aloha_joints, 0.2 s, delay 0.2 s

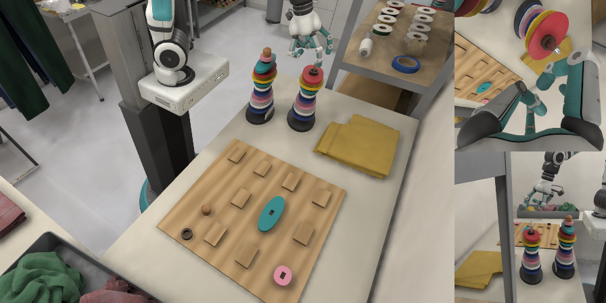R joints -35 -3 117 -7 50 39, 464 250 342, 28 7 -96, 96 -1 28, 96, tips 0 28 100, 26 -8 108, 41 56 147, -41 56 147, -26 -8 108. Torso joints 690. Base. Camera 719 -626 842, -37 54 -76, 83 56 0
[-0.604, -0.057, 2.045, -0.130, 0.877, 0.677, 0.60, 0.000, 0.028, 0.100, 0.026, -0.008, 0.108, 0.041, 0.056, 0.147, -0.041, 0.056, 0.147, -0.026, -0.008, 0.108, 0.690, 0.000, 0.000, 0.000]

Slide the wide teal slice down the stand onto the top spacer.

[-0.420, -0.061, 2.022, -0.135, 0.969, 0.784, 0.60, 0.000, 0.028, 0.100, 0.025, -0.008, 0.109, 0.041, 0.056, 0.146, -0.040, 0.057, 0.147, -0.025, -0.008, 0.109, 0.690, 0.000, 0.000, 0.000]
